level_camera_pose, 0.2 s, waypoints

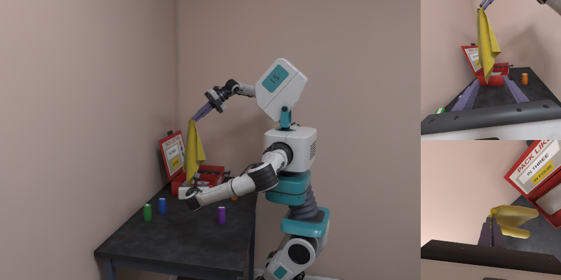R -78 192 1578, -75 64 -15, 55 73 40, 4. L -75 471 1356, -6 8 100, 100 0 6, 69. Base. Camera 669, 0 19 98, 100 0 0
R480548644425564485555573540004 L481618589494508600600500506069 B500500500

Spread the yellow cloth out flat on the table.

R480548644425564485555574540000
